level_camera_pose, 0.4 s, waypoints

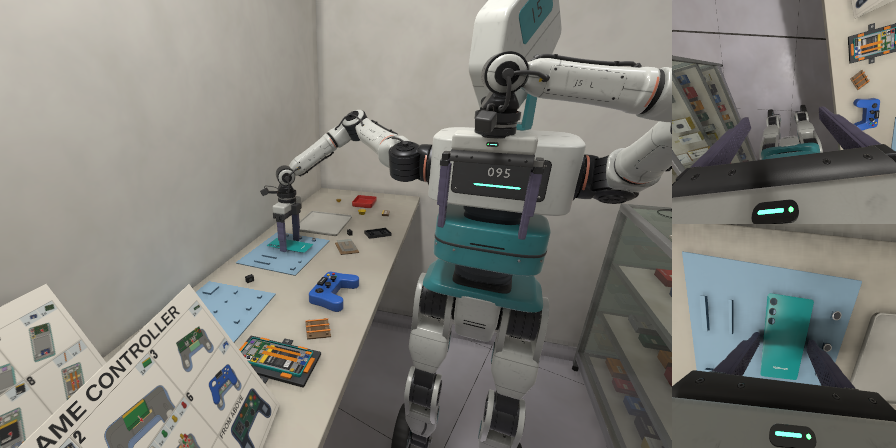R -178 588 1240, 0 100 0, 38 0 92, 88. L 263 263 623, 0 100 0, -91 0 41, 128. Base. Camera 611, 0 38 92, 100 1 0
R455647560500600500538500592088 L566566406500600500409500541128 B500500500

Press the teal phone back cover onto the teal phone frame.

R455647560500600500538500592073
